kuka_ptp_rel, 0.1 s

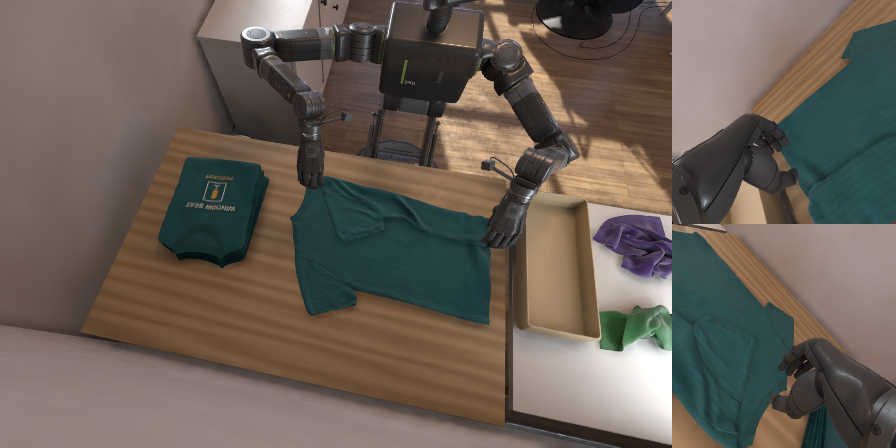R joints 116 67 -98 116 77 -66 41, 499 -269 163, 0 0 -100, 98 20 0, 36, tips 15 21 124, 21 72 125, 4 72 125, -13 73 122, -28 75 109. L joints 74 41 -38 97 54 -93 25, 587 241 172, 0 0 -100, -98 18 0, 36, tips 15 -21 124, 21 -73 125, 4 -72 125, -12 -73 121, -28 -75 109. Torso joints 210. Base. Camera 1030 -95 1070, -39 -9 -92, -20 98 -1

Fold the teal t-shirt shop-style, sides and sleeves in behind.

R: PTP_REL {A1 0.03, A2 0.02, A3 0.01, A4 0.05, A5 0.01, A6 -0.03, A7 0.02}
L: PTP_REL {A1 -0.03, A2 -0.38, A3 -0.21, A4 0.72, A5 -0.15, A6 -0.39, A7 0.67}
L: GRIP(36.0)
SET_base({forward 3.3, left 3.6, turn_left 0.24})
